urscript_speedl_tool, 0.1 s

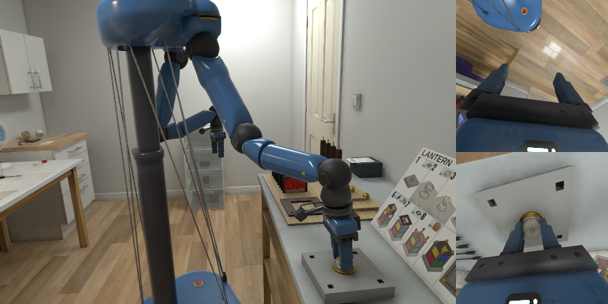R 265 453 676, 13 99 1, -5 0 100, 35. L -73 402 1611, 0 100 0, -36 0 93, 94. Base. Camera 512, -1 24 97, 100 5 0

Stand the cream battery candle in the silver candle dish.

speedl(in_tool([0.000, 0.000, 0.000, 0.00, 0.00, 0.00]), a=5) # right
rq_move(124) # right
speedl(in_tool([0.000, 0.000, 0.000, 0.00, 0.00, 0.00]), a=5) # left
rq_move(0) # left
set_base([0.000, 0.000, 0.00])
